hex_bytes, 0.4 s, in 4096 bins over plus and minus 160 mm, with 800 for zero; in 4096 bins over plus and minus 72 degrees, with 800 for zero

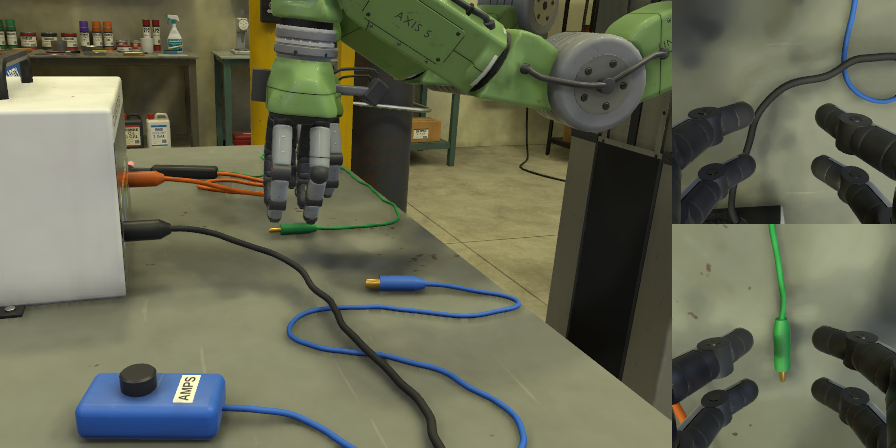R -30 219 836, -3 100 -1, 29 0 -96, 35, tips 18 -26 147, 18 25 146, -18 25 146, -18 -25 147. L -43 191 647, -8 100 -2, 17 0 -98, 36, tips 19 26 146, 18 -26 146, -18 -26 147, -18 26 147. Base. Camera 293, 1 31 95, 100 -3 0

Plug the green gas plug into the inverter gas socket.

8057FC7FE800800800B93800800800800800800800800800800800800C948BB8957FD81C8A6B59800800800800800800800800800800800800800800800
